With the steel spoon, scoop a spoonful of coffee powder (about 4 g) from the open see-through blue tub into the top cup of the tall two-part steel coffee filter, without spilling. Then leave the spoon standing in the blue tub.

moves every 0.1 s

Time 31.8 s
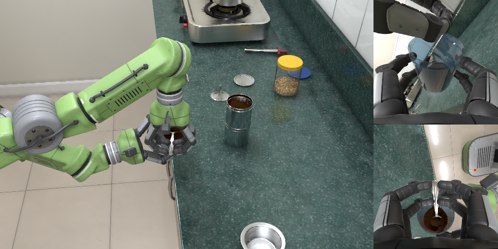C539 R490683448500600495400500507008t518487630i518511630m482509631r482490631e421644426 L491688471594485530528584453071t518543646i518456646m482458646r482543646e365701491

R498499483507500500500e496503484 Le502500499
R498499482506500500500e495501484
R497499481505500500500e496502484
R497498480505500500500e497503486
R498497482504500500500e498501487
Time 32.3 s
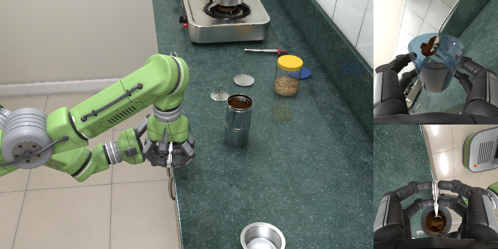C539 R489683438501600506400500507008t518487630i518511630m482509631r482490631e418646418 L491688471594485530528584453071t518543646i518456646m482458646r482543646e365701491

R498496484503500500500e498499489 Le501500500
R498495485502500500500
R498495486
R498495487501500500500
R498495489501500500500
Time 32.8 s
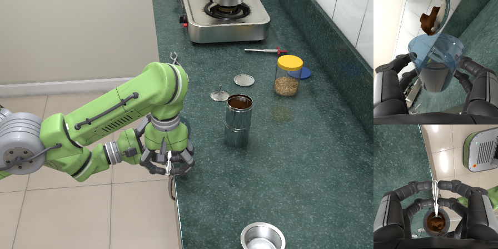C539 R489681430501600509400500507008t518487630i518511630m482509631r482490631e417645413 L491688471594485530528584453071t518543646i518456646m482458646r482543646e365701491

R498496492501500500500 L499499500
R498497496
hold
hold
hold
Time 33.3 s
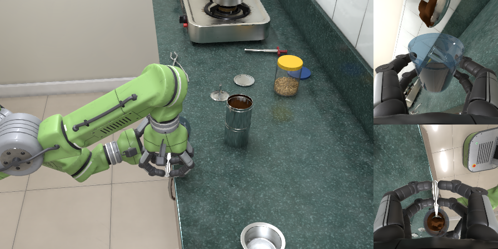C539 R488680429501599510400500507008t518487630i518511630m482509631r482490631e416645411 L491688471594485531528584453071t518543646i518456646m482458646r482543646e365701490

R502499504501503499500 L499500511497500500500
R506500508502506499500 L499502522494500500500
R509500511502508499500e509501504 L499504531492499499500
R510500513502509499500e507499505 L500504536491498498500
R511500514502510498500e507501505 L501504538490499498500
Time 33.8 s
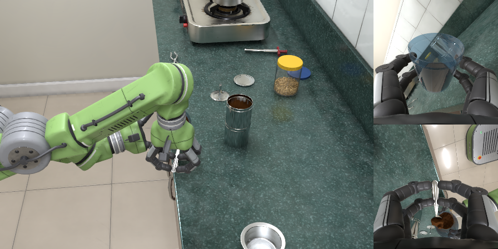C539 R493681434503599513402501520008t518487630i518511630m482509631r482490631e419645413 L492690485594488533530577443071t518543646i518456646m482458646r482543646e362702494

R513500515503511498500e508502506 L501503539489499499500
R514500516503512498500 L502504537490498499500
R514500517503512497500 L505503534491498498500
R513501518503512497500 L510505533490498499500
R513500519503512498500 L514504534490498499500
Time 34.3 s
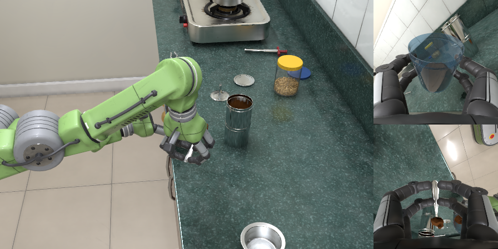C539 R502681443510598516409502541008t518487630i518511630m482509631r482490631e424647417 L496693505592494538533563430071t518543646i518456646m482458646r482542646e362703497

R513500519503512498500 L517503534490498499500
R512500519503512497500 L517503531491498499500
R510500521503512497500 L515502526492499499500
R509500523503512498500 L511502519494499500500
R509499527503512498500 L505500510
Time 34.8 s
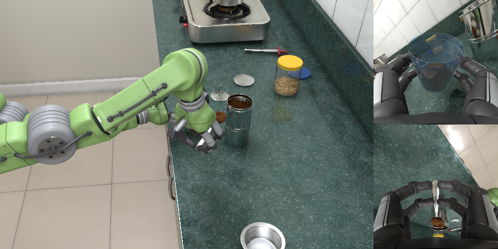C539 R509682455517597518421502561008t518487630i518511630m482509631r482490631e428648423 L504695519591498541536553423071t518543646i518456646m482458646r482542646e369701499

R509499529503512497500 L501499503499500500500
R509499532504512497500 L499499500
R509499532504513497500
R508500532503513498500t500504498i500495498r500504498
R507500531503511498500
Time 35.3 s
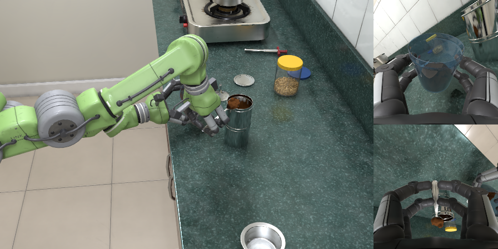C539 R515682472524595518437501578008t518487630i518511630m482509631r482490631e431645432 L504695519591499541535552422071t518543646i518456646m482458646r482542646e370701499

R506499529503510497500
R505499526503510498500
R504499521502508498500
R503499515502506498500
R501499508
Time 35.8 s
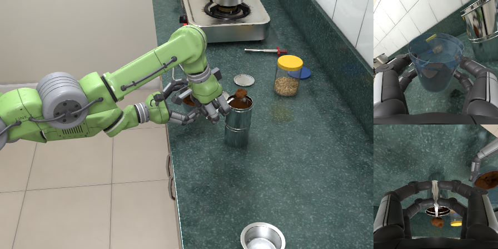C539 R518682484529594518450499586008t518487630i518511631m482510631r482490631e432638439 L504695519591499541535552422071t518543646i518456646m482458646r482542646e370701499

hold
hold
hold
hold
hold
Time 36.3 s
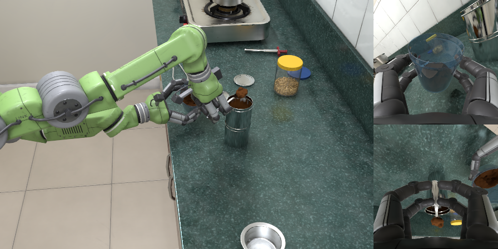C539 R519682485529594518449499586008t518487630i518511631m482510631r482490631e432638439 L504695519591499541535552422071t518543646i518456646m482458646r482542646e370701499

R498499497 L499499498
hold
hold
hold
R502502497498497497500
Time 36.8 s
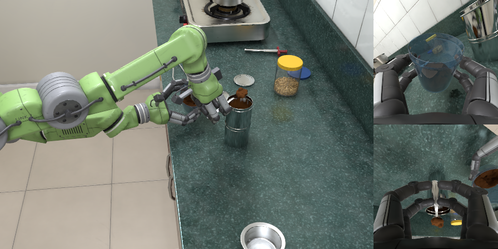C539 R519682484530594518449500586008t518487630i518511631m482510631r482490631e432638439 L504695519591499541535552422071t518543646i518456646m482458646r482542646e370701499

R505504495495494493500
R506503493493492492500
R506501491491491492500
R507499490489490492500
R507498490487488492500
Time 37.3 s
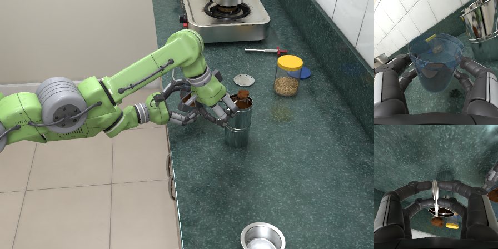C539 R524683480541591508436522574008t518487630i518511631m482510631r482490631e431642440 L504695519591499541535552422071t518543646i518456646m482458646r482542646e370701499

R508497490485487492500
R509497491484487491500
R510495491482486490500
R512494491480483489500
R515491492476480487500
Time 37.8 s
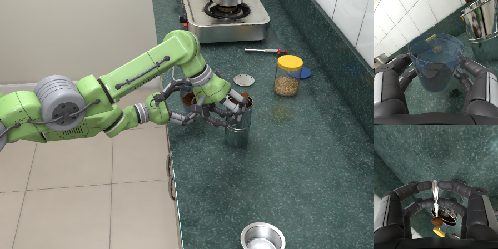C539 R531681475556583492426554540008t518487630i518511631m482510631r482490631e429642442 L504695519591499541535552422071t518543646i518456646m482458646r482542646e370701499

R516489494473477484500
R516487497473476481500
R514487499474477479500
R510488501478480478500
R506490503482483478500
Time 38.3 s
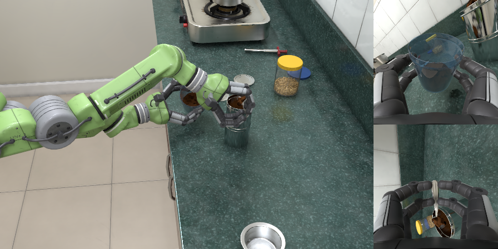C539 R540674474585552488447582479008t518487630i518511631m482510631r482490631e423656442 L504695519591499541535552422071t518543646i518456646m482458646r482542646e370701499

R503492502486487478500
R500493501489490478500
R498495502492491479500
R498495502493491479500
R498496501494491481500
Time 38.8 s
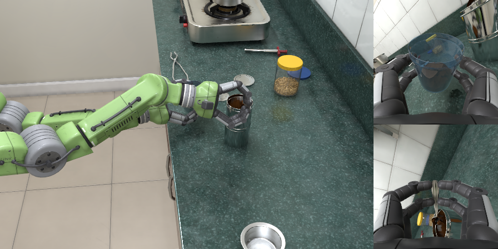C539 R541670476599516499486588455008t518487630i518511631m482510631r482490631e414673438 L504695519591498541535552422071t518543646i518456646m482458646r482542646e370701499

R498497500495491483500
R498497500496493486500
R498499500497494489500
hold
R498499499500499498500
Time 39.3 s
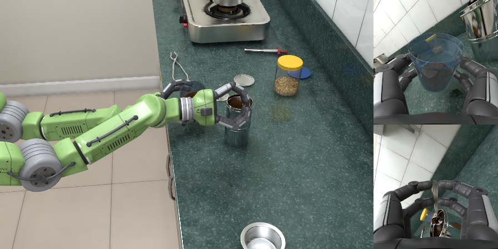C539 R540669477600497509507586449008t518487630i518511631m482510631r482490631e411680433 L504695519591499541535552422071t518543646i518456646m482458646r482542646e370701499

hold
hold
R498492498502503505500
R497486497503507510500
R495482498504510515500t500503498i500494496m500496497
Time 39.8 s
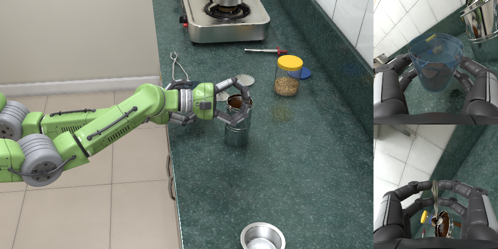C539 R540666476600507502495587451008t518487630i518511631m482510631r482490631e412678435 L504695519591498541535552422071t518543646i518456646m482458646r482542646e370701499

R494483498505512518500
R492485496505512519500
R489492491505512520500 L499498499
R483495479505511520500 L497498494501500500500
R477497466505511521500 L495497488503501501500
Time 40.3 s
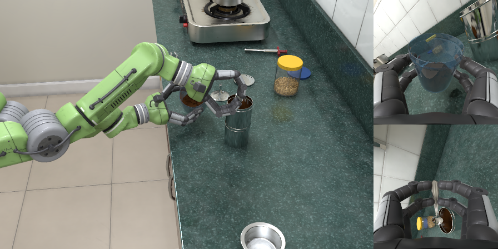C539 R533662470589542484455582465008t518487630i518511630m482510631r482490631e416664441 L504695518591498540535553423071t518543646i518456646m482458646r482542646e370701499

R471498455506511521500 L493497483504502501500
R467497449506511521500 L491496481504502501500
R467498446504511521500 L490497479505502501500
R469499448503511522500 L491496477505502501500
R473500455502510522500 L492497475505502502500
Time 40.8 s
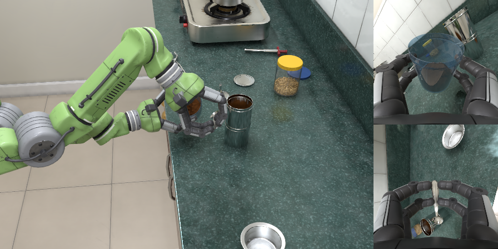C539 R515662444563573475423561483008t518487630i518511630m482510630r482490631e417659432 L499693507593497537531560426071t518543646i518456646m482458646r482542646e366701498

R477500461501510521500 L493496474505502501500
R480501464500509522500 L494497473505502501500
R480502466500509523500 L496497470504502501500
R481503467500509523500 L499497464503501500500
R483504468500509523500i500495498m500497498r500504497 L500497458503500500500
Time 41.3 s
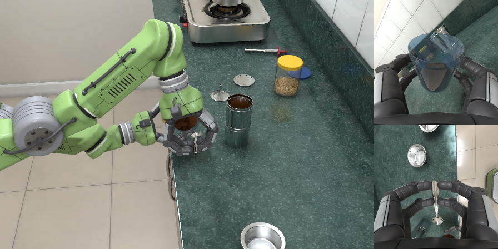C539 R504664426525592469403526498008t518487630i518511630m482510630r482490631e422644424 L498692489594496534528566431071t518543646i518456646m482458646r482542646e365701495

R485506471500508521500 L502497450503500500500
R486506476500506517500 L503498444503501500500
R489507483500504512500 L503497443
R492507490500503508500 L503497445502500500500
R495509498500502504500 L502498453502500500500
